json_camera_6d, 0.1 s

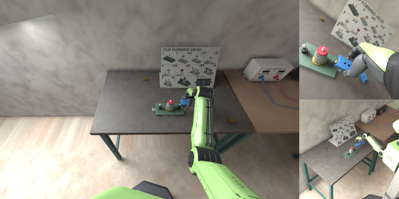R 239 14 803, 0 62 78, 8 -78 62, 35, tips 14 21 124, 24 70 125, 7 71 126, -10 43 55. Base. Camera 752, 0 -62 -78
{"arm": {"position": [0.239, 0.014, 0.803], "rotation": [-0.997, -0.062, 0.052, 0.081, -0.780, 0.621], "gripper": 0.035, "thumb": [0.014, 0.021, 0.124], "index": [0.024, 0.070, 0.125], "middle": [0.007, 0.071, 0.126], "ring": [-0.010, 0.043, 0.055]}, "base": [0.000, 0.000, 0.000]}

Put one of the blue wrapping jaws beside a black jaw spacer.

{"arm": {"position": [0.239, 0.014, 0.802], "rotation": [-0.997, -0.063, 0.047, 0.079, -0.781, 0.619], "gripper": 0.020, "thumb": [0.015, 0.041, 0.119], "index": [0.023, 0.060, 0.123], "middle": [0.006, 0.059, 0.123], "ring": [-0.010, 0.043, 0.055]}, "base": [0.000, 0.000, 0.045]}
